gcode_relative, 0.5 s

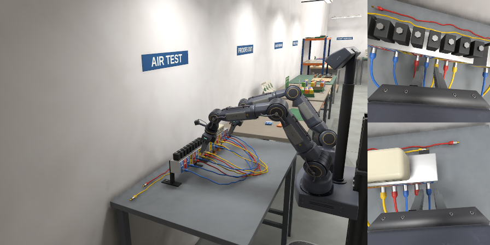R 653 -152 128, 40 0 -91, 0 -100 0, 24. L 643 294 158, 38 -4 -92, 9 -99 8, 24. Base. Camera -42 1629 746, 50 -82 -27, -86 -51 -4

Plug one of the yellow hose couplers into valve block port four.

T1 G91 G1 X-19.8 Y-12.4 Z30.7 A0.0 B0.0 C-1.4 S24.2
T2 G91 G1 X-20.2 Y-8.9 Z11.6 A-11.0 B8.6 C14.9 S24.4
